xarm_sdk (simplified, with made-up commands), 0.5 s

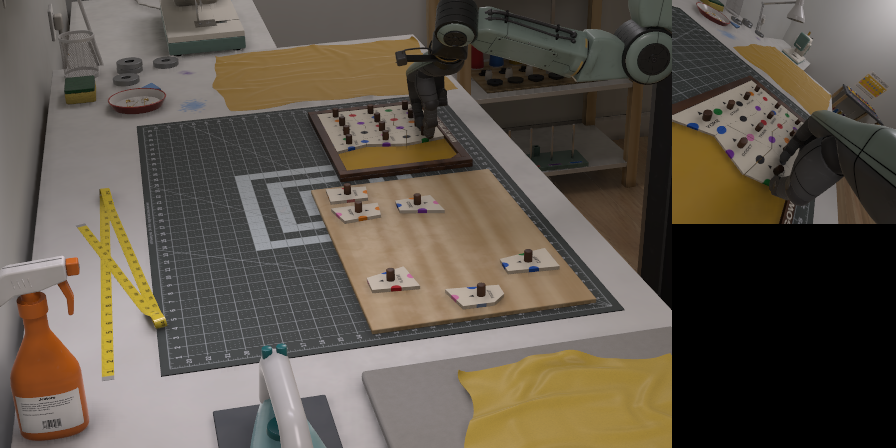R 335 -351 36, 0 0 -100, -49 -87 0, 15, tips 20 32 149, 20 80 150, 8 52 89, -13 48 80. Base. Camera 1790 1010 795, -60 -67 -44, -73 68 -5
arm.set_servo_cartesian([335.2, -350.8, 35.7, 179.8, 0.1, -29.2])
arm.set_gripper_position(110)
arm.move_thumb(19.6, 32.2, 148.8)
arm.move_index(20.1, 80.2, 150.1)
arm.move_middle(8.3, 52.2, 88.9)
arm.move_ring(-13.4, 48.5, 79.6)
base.move(0.0, 0.0, 0.0)

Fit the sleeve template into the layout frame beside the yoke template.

arm.set_servo_cartesian([346.5, -342.3, 62.4, 179.8, 0.0, -26.1])
arm.set_gripper_position(109)
arm.move_thumb(19.5, 32.5, 148.8)
arm.move_index(20.7, 79.7, 150.1)
arm.move_middle(8.3, 52.3, 89.2)
arm.move_ring(-13.5, 48.7, 78.9)
